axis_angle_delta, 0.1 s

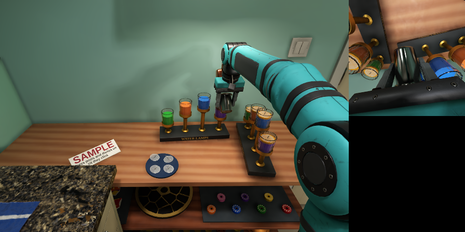R 792 -31 198, 14 -1 -99, 2 100 0, 57. Base. Camera 46 242 609, 85 -5 -53, -8 -100 -2

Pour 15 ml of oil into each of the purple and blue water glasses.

position: -0.1 0.0 0.3; gripper: 5.1
base: 0.0 0.0 0.0
